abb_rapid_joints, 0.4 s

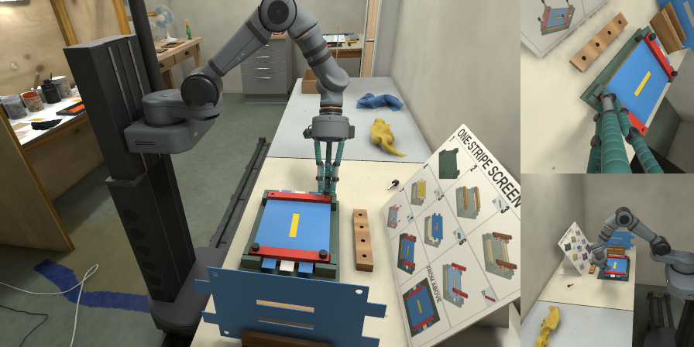R joints 14 -24 43 107 -59 52 34, 575 -120 71, 0 -50 -86, 0 -86 50, 21. Torso joints 771. Base. Camera 583 -860 572, -22 83 -52, 97 22 -7
MoveAbsJ [13.5,-23.7,43.4,107.5,-58.7,51.8,33.7], vmax, fine, tool0;
g_MoveTo 20.6;
Set_torso [771.4];
Set_base [0.0,0.0,0.0];

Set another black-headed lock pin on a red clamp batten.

MoveAbsJ [17.5,-20.3,40.6,107.6,-42.1,42.9,17.5], vmax, fine, tool0;
g_MoveTo 10.3;
